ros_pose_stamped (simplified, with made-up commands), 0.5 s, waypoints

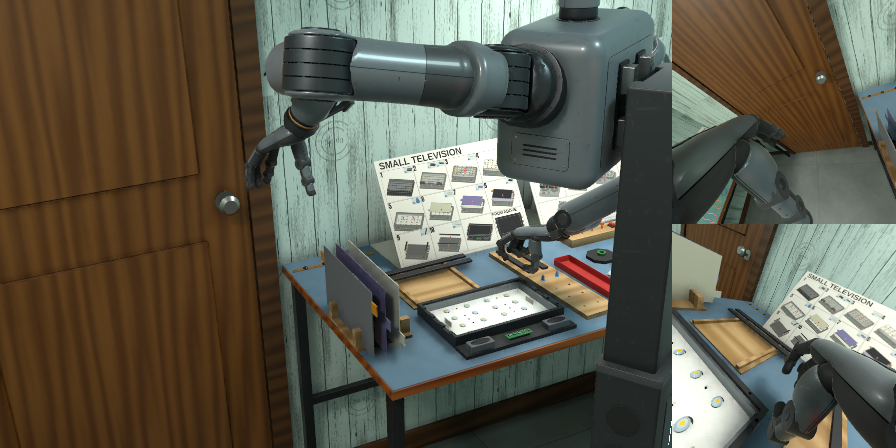R 321 -410 58, 27 17 -95, 95 -19 23, 24, tips 17 18 108, 26 75 109, 6 44 75, -13 41 67. L 529 199 437, 0 1 -100, -100 0 0, 96, tips 17 13 122, 29 -106 123, 6 -107 125, -18 -107 121. Base. Camera -432 1310 968, 56 -73 -39, -81 -59 -5
right_pose: {position: {x: 0.3214, y: -0.4099, z: 0.0582}, orientation: {x: 0.757, y: 0.634, z: 0.157, w: 0.022}}
right_gripper: {position: 0.0244}
right_thumb: {thumb_x: 0.0173, thumb_y: 0.0182, thumb_z: 0.1078}
right_index: {index_x: 0.0265, index_y: 0.0745, index_z: 0.1092}
right_middle: {middle_x: 0.0056, middle_y: 0.0436, middle_z: 0.0751}
right_ring: {ring_x: -0.0131, ring_y: 0.0406, ring_z: 0.0667}
left_pose: {position: {x: 0.5292, y: 0.1989, z: 0.4367}, orientation: {x: -0.707, y: 0.708, z: 0.002, w: 0.003}}
left_gripper: {position: 0.0960}
left_thumb: {thumb_x: 0.0169, thumb_y: 0.0127, thumb_z: 0.1220}
left_index: {index_x: 0.0291, index_y: -0.1060, index_z: 0.1235}
left_middle: {middle_x: 0.0056, middle_y: -0.1069, middle_z: 0.1246}
left_ring: {ring_x: -0.0180, ring_y: -0.1070, ring_z: 0.1210}
base: {forward: 0.0000, left: 0.0000, turn_left: 0.000}

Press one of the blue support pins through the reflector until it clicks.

right_pose: {position: {x: 0.2656, y: -0.4524, z: 0.0418}, orientation: {x: 0.736, y: 0.677, z: 0.002, w: -0.009}}
right_gripper: {position: 0.0245}
right_thumb: {thumb_x: 0.0177, thumb_y: 0.0172, thumb_z: 0.1078}
right_index: {index_x: 0.0266, index_y: 0.0751, index_z: 0.1090}
right_middle: {middle_x: 0.0056, middle_y: 0.0436, middle_z: 0.0744}
right_ring: {ring_x: -0.0132, ring_y: 0.0406, ring_z: 0.0668}
left_pose: {position: {x: 0.5294, y: 0.1990, z: 0.4365}, orientation: {x: -0.707, y: 0.708, z: 0.002, w: 0.003}}
